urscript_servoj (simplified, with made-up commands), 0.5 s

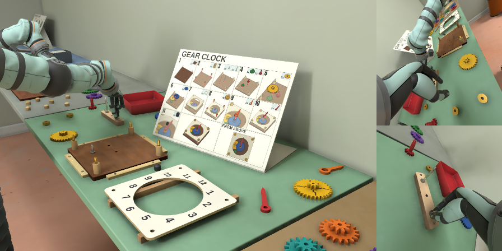R joints 76 4 -63 44 67 -55 34, 602 110 35, 0 0 -100, 79 61 0, 0, tips 13 30 105, 14 44 106, 5 36 62. L joints 30 65 -16 120 107 -84 11, 429 238 152, 0 0 -100, -53 85 0, 10, tips 12 -23 104, 13 -55 105, 5 -36 62. Torso joints 264. Base. Camera 132 -1080 461, 51 78 -36, 83 -55 -2
right: servoj([1.3219, 0.0785, -1.0936, 0.7722, 1.1658, -0.9584, 0.5974])
right: rq_move(255)
right: set_thumb([0.013, 0.030, 0.105])
right: set_index([0.014, 0.044, 0.106])
right: set_middle([0.005, 0.036, 0.062])
left: servoj([0.5182, 1.1374, -0.2844, 2.0894, 1.8659, -1.4665, 0.1837])
left: rq_move(222)
left: set_thumb([0.012, -0.023, 0.104])
left: set_index([0.013, -0.055, 0.105])
left: set_middle([0.005, -0.036, 0.062])
set_torso([0.264])
set_base([0.000, 0.000, 0.0000])

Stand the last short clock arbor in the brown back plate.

right: servoj([1.3212, 0.1513, -1.1003, 0.9103, 1.1747, -1.0283, 0.6808])
right: rq_move(254)
right: set_thumb([0.014, 0.038, 0.103])
right: set_index([0.014, 0.040, 0.104])
right: set_middle([0.005, 0.036, 0.058])
left: servoj([0.5190, 1.1370, -0.2853, 2.0903, 1.8648, -1.4667, 0.1854])
left: set_middle([0.005, -0.037, 0.062])
set_base([0.000, 0.000, 0.0001])
